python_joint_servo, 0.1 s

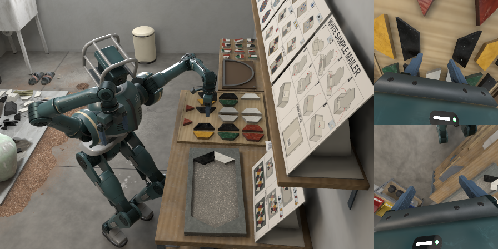R joints -6 137 44 97 -36 107 -142, 320 -266 1161, 0 0 -100, 0 100 0, 110. L joints 133 82 -118 120 102 -100 64, 347 371 913, 0 -1 -100, -45 89 -1, 63. Torso joints 256. Base. Camera 1292 -1025 2130, -49 62 -61, 80 60 -3
right.servo_j([-0.112, 2.392, 0.765, 1.692, -0.632, 1.872, -2.480])
right.gripper.move(0.110)
left.servo_j([2.324, 1.435, -2.063, 2.088, 1.786, -1.742, 1.120])
left.gripper.move(0.063)
torso.move(0.256)
base.move(0.000, 0.000, 0.000)

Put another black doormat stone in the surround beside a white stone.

right.servo_j([-0.112, 2.393, 0.765, 1.693, -0.633, 1.872, -2.481])
left.servo_j([2.349, 1.619, -2.026, 2.145, 1.721, -1.864, 1.088])
